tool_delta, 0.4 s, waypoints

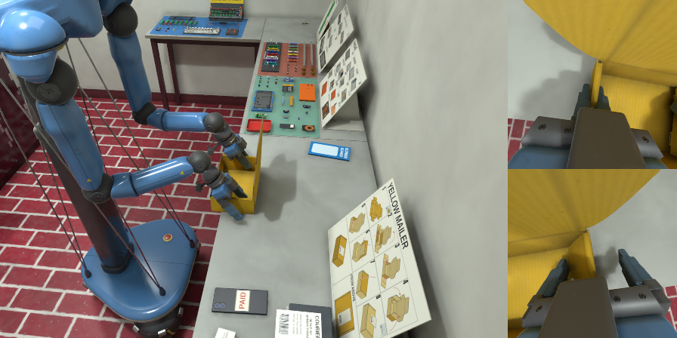R -50 937 859, 57 81 -12, -12 -7 -99, 94. L -26 937 1085, 54 84 -6, -12 0 -99, 13. Base. Camera 1773, 0 66 75, 100 0 0

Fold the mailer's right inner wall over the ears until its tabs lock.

R501500501500500500446 L500500500500500501487
